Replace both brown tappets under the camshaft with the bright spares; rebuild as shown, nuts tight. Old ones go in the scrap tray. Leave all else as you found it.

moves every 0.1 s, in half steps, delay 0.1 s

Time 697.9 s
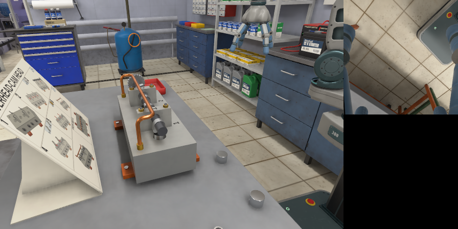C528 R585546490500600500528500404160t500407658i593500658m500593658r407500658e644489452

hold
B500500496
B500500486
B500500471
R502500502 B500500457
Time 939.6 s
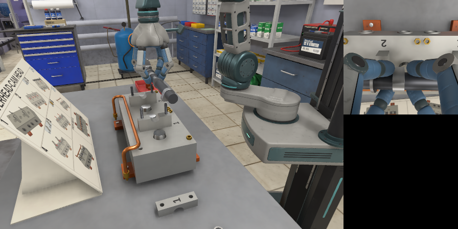C528 R482553413501600499455500411032t500475656i525500657m500526656r474500657e547490445

R479516481t500530482i455499466r547499464
R489528489502500500500
R496528496510500491500t500531481i454500465r546500465
R496520498515500485500
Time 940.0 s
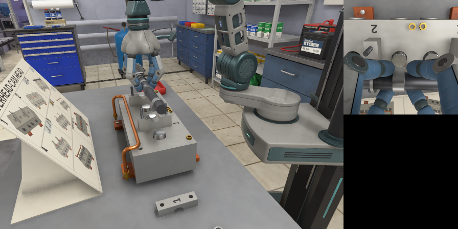C528 R477558408501600499455500411032t500475656i525500657m500526656r474500657e541492441

R500512496513500485500
R504512496509500489500
R508512498
R508510498
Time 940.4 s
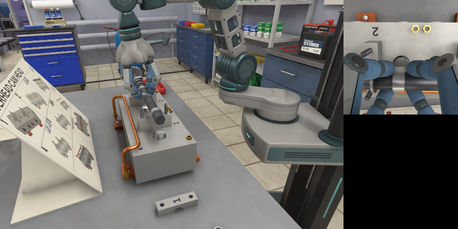C528 R476562409512599507456511411032t500475656i525500657m500526656r474500657e533495434

hold
hold
R506496498
R506498498504500502500
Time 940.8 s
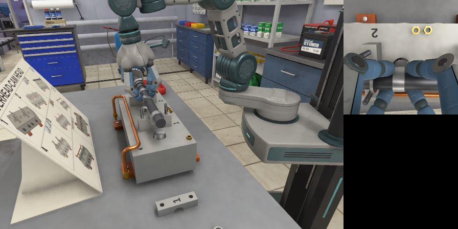C528 R476564409512599507456512411032t500475656i525500657m500526656r474500657e533495434

hold
hold
hold
R508498498
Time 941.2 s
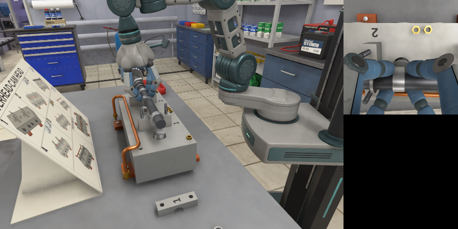C528 R476564408512599508456513411032t500475656i525500657m500526656r474500657e533495433

R512500497
R514504497
R510506499
R506506498
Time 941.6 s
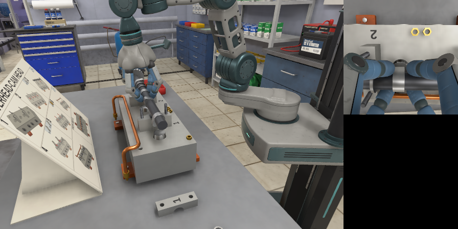C528 R477565408512599509456513411032t500475656i525500657m500526656r474500657e534494434

R506506498
R506504500
R504504500
R502504500
